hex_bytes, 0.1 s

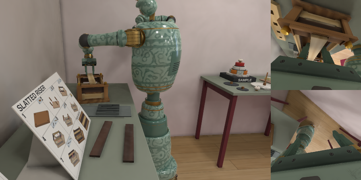R 42 114 1853, 1 100 0, 55 -1 83, 110. L -345 338 1429, 16 84 -52, 96 0 29, 41. Base. Camera 485, 1 31 95, 100 -4 0

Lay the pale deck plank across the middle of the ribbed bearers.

800800800800800800000805804810800800800B6E800800800
